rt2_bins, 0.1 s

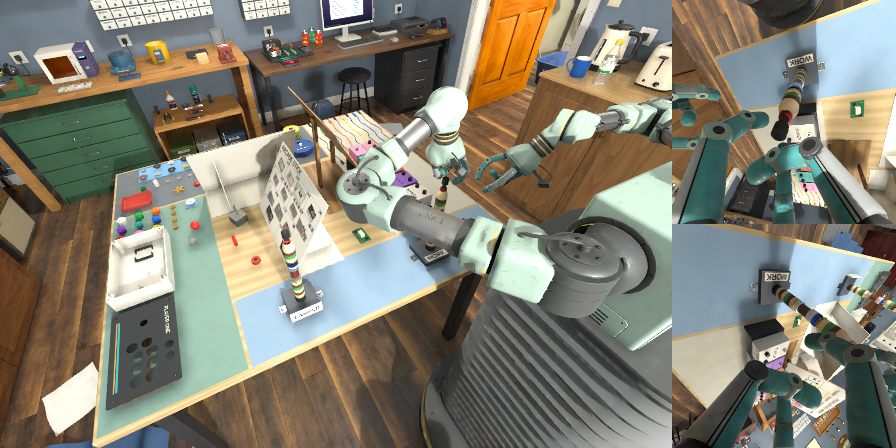R 433 -67 258, 27 60 -75, 31 68 66, 50, tips 0 28 102, 31 17 147, -31 17 147. L 458 84 317, 6 -25 -97, -26 93 -26, 40, tips 0 -28 103, 25 -14 147, -24 -14 147. Base. Camera -76 629 857, 67 -26 -70, -42 -91 -5

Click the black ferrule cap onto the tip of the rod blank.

0 128 128 128 128 128 128 166 128 128 128 128 128 128 128 128 128 128 128 130 128 128 128 182 128 128 128 128 128 128 128 128 128 128 128 128
